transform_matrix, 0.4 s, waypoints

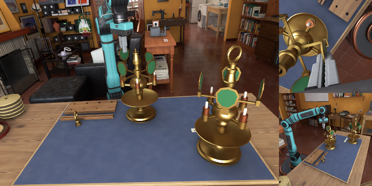R 509 314 1184, 0 0 -100, -51 -86 0, 2. Base. Camera 1294 641 1405, -83 -29 -47, -28 96 -8
matrix: 0.862 -0.506 0.002 0.509 -0.506 -0.862 -0.004 0.314 0.004 0.002 -1.000 1.184; gripper: 0.002
base: 0.000 0.000 0.000

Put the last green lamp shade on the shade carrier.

matrix: 0.864 -0.504 0.001 0.509 -0.504 -0.864 0.000 0.315 0.001 -0.001 -1.000 1.174; gripper: 0.000
